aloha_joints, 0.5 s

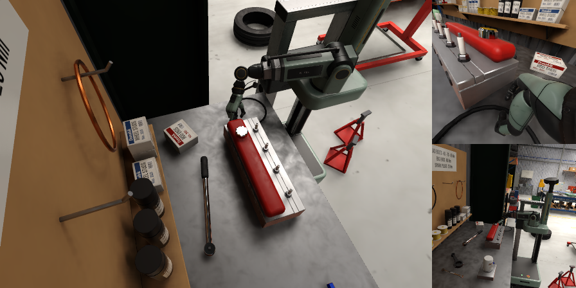R joints 107 80 20 20 44 -73 -50, 57 -461 11, 35 21 -91, 50 -87 0, 15, tips 17 26 107, 17 68 108, 6 43 74, -10 40 66. Torso joints 658. Camera 763 -833 1011, -51 18 -84, 31 95 2
[1.874, 1.396, 0.020, 0.020, 0.761, -1.275, -0.873, 0.16, 0.017, 0.026, 0.107, 0.017, 0.068, 0.108, 0.006, 0.043, 0.074, -0.010, 0.040, 0.066, 0.658]

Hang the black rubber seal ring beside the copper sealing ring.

[1.874, 1.360, 0.022, 0.022, 0.771, -1.248, -0.898, 0.16, 0.017, 0.026, 0.107, 0.017, 0.068, 0.108, 0.007, 0.043, 0.073, -0.010, 0.040, 0.066, 0.658]
